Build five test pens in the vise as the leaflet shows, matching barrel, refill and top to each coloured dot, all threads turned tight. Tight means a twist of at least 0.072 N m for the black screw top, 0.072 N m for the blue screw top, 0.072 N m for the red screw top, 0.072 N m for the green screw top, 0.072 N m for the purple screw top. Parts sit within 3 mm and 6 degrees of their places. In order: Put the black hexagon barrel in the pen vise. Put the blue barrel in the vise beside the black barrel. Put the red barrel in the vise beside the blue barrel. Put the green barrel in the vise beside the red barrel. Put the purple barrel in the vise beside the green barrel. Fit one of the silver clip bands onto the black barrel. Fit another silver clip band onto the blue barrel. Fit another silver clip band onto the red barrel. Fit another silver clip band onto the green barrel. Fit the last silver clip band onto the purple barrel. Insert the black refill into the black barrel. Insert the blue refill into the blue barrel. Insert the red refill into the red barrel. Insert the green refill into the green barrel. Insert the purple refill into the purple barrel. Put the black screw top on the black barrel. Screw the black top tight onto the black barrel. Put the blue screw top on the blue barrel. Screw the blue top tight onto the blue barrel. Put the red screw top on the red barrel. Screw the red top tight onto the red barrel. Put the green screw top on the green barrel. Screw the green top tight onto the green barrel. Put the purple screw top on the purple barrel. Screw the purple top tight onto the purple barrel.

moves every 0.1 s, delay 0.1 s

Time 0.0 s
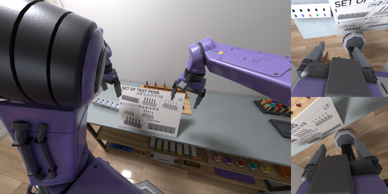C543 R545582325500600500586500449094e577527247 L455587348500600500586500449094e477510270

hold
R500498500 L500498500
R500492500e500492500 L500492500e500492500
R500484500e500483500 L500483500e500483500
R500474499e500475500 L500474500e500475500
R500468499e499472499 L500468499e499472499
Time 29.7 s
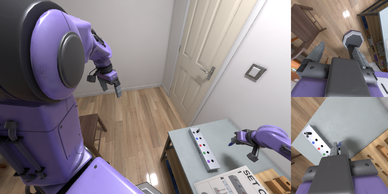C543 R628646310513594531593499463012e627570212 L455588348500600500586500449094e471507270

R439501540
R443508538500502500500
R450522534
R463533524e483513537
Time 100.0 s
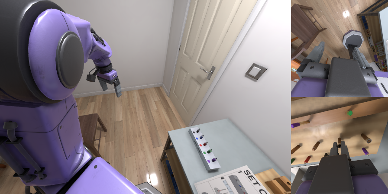C543 R673674191500600500522500402013e610582149 L455587348500600500586500449094e471507269

R500447500
R498437501
R497433504e489499489
R492437513500501501500
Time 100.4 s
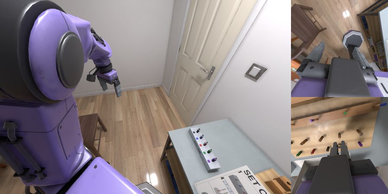C543 R673655191501600500522500402013e606581144 L455587348500600500586500449094e471507270

R484448527
R475464541500501501500
R468480552500501501500
R464491558
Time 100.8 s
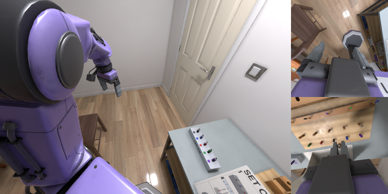C543 R667641202501600500521500402013e606580144 L455586348500600500586500449094e471507269

R463498559500502501500
R463500559
R463501559
R463500559501501500500
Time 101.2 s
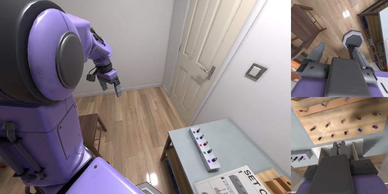C543 R654640222500600499519499402013e612578150 L455586348500600500586500449094e471507269

R463500559501502500500
R463500559
R463500559
R463500559500501500500
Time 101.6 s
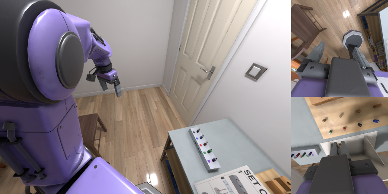C543 R642640241500600500517500401013e619578161 L455586348500600500586500449094e471507269

R463500559500501500500
R463500558500502500500
R463500558
R464500558501502500500
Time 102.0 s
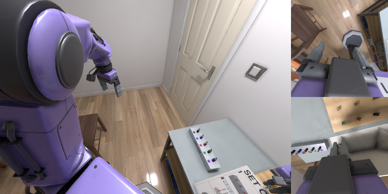C543 R630641261500600499515499401013e627576178 L455586348500600500586500449094e471507269

R464500559
R464500559501502500500
R463500559e502498561
R464500559
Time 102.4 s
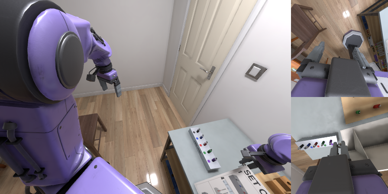C543 R618641281500600499513499401013e629575199 L455586348500600500586500449094e471507269

R463500559501501500500
R468510552501501500500
R475527540e489512543 Le500501500
R485540524501501500500
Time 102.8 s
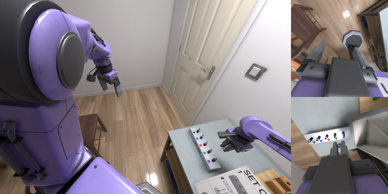C543 R607644298500600499512499401013e626575218 L455587348500600500586500449094e471507269

R494542511
R499531503
R501518499
hold
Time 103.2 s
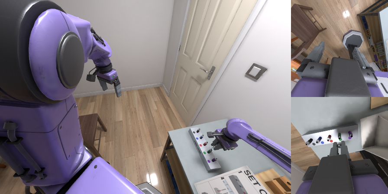C543 R604655301500600500511500401013e624580222 L455587348500600500586500449094e471507269

hold
hold
hold
R501509500
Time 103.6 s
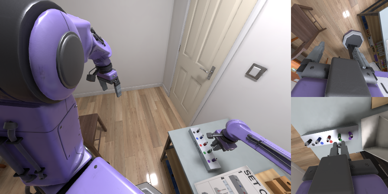C543 R605656301500600500512500401013e625580222 L455587348500600500586500449094e471507269

R501517500
R501523500e498511503
R502522500e498513502
R502518500
